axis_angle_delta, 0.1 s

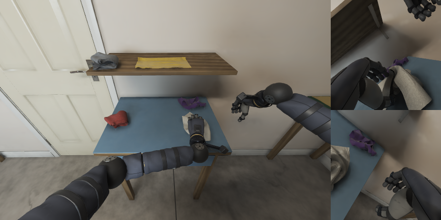R 617 -356 921, 5 0 -100, 100 0 5, 45, tips 15 17 124, 21 77 126, 4 77 125, -13 77 122, -28 79 109. L 626 -172 836, 70 -10 -71, -70 10 -70, 45, tips 15 -17 124, 21 -77 125, 4 -77 125, -13 -78 122, -28 -79 109. Base. Head 0 38. Camera 137 -1 1329, 79 0 -62, 0 -100 0

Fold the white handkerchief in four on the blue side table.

right position: 0.0 0.0 0.0; gripper: 4.5; thumb: 0.0 0.0 0.1; index: 0.0 0.0 0.0; middle: 0.0 0.0 0.0; ring: 0.0 0.0 0.0; little: 0.0 0.0 0.0
left position: -0.1 0.8 0.0; rotation: -0.38 0.92 0.12 0.1; gripper: 4.5; thumb: 0.0 0.0 0.0; ring: 0.0 0.0 0.0; little: 0.0 0.0 0.0
base: 0.0 0.0 0.0
head: 0.1 -0.1
